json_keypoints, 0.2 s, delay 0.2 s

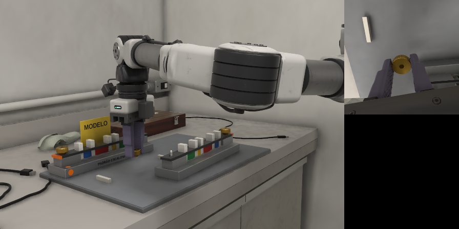R 648 283 79, 1 0 -100, 30 -95 0, 27. Camera -52 834 317, 71 -68 -18, -69 -72 -2
{"arm": {"points": [647.3, 282.8, 198.5, 640.9, 305.5, 78.5, 655.1, 260.7, 78.5]}}

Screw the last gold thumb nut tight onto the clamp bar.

{"arm": {"points": [626.4, 267.0, 210.8, 612.2, 278.8, 90.7, 642.7, 255.4, 90.9]}}
